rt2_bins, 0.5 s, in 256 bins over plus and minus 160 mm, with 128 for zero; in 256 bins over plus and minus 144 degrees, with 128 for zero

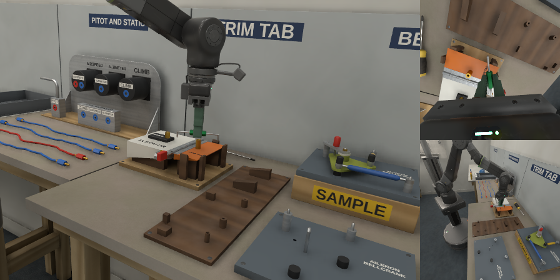R 554 291 131, 0 -2 -100, -4 -100 2, 13. Base. Camera 570 -485 345, 2 96 -29, 100 0 8

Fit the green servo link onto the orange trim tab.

0 99 186 124 128 128 107 254 128 128 128
